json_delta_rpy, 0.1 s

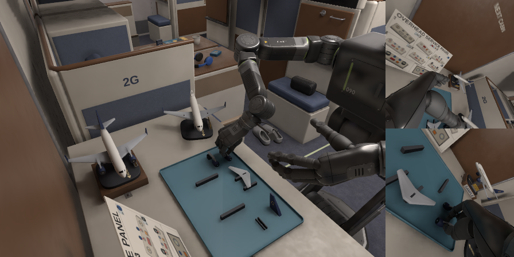R 530 -145 34, 2 -29 -96, 100 5 1, 0, tips 20 42 124, 22 60 124, 6 40 64, -11 48 117, -20 38 54. L 591 194 366, 7 -98 -16, -93 -13 34, 96, tips 15 12 123, 21 -106 124, 4 -106 125, -13 -107 122, -28 -104 102. Base. Camera 928 464 694, -31 -73 -60, -91 41 -3

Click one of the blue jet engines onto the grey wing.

{}
